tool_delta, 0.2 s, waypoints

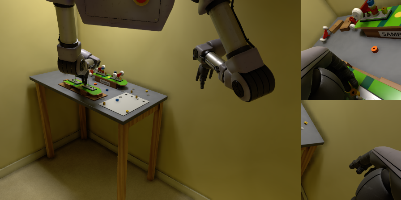R 286 342 979, 0 100 0, 9 0 100, 96, tips 15 -12 123, 26 105 124, 5 106 125, -16 106 122, -40 102 103. L -386 500 1258, 0 100 0, 42 0 -91, 15, tips 15 -32 124, 22 -62 126, 5 -62 125, -11 -40 66, -27 -37 59. Base. Camera 1348, 4 43 90, 100 -8 0

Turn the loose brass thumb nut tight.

R500500500 L500500500500500500491t500495500i499506500m500505500r500500500l500500500 B500500500
